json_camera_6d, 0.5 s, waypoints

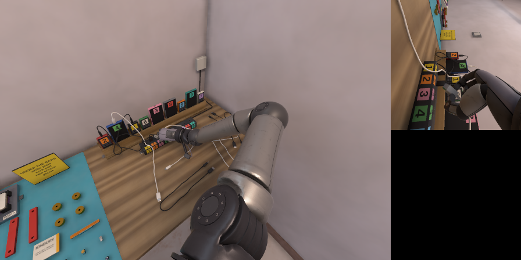R -162 31 749, -46 3 89, -88 -17 -44, 5, tips 16 26 90, 15 49 92, 5 38 53, -9 36 46. Base. Head -63 46. Camera 1493, 0 -69 -72
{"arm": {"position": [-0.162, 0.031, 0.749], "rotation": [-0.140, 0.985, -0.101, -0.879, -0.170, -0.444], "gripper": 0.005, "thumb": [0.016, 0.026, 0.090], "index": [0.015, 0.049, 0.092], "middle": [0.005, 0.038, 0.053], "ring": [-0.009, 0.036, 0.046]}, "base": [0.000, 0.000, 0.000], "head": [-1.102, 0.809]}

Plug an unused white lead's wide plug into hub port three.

{"arm": {"position": [-0.175, 0.023, 0.766], "rotation": [0.189, 0.889, 0.417, -0.742, 0.408, -0.533], "gripper": 0.000, "thumb": [0.016, 0.041, 0.083], "index": [0.018, 0.035, 0.083], "middle": [0.005, 0.037, 0.053], "ring": [-0.009, 0.036, 0.046]}, "base": [0.000, 0.000, 0.000], "head": [-1.102, 0.809]}
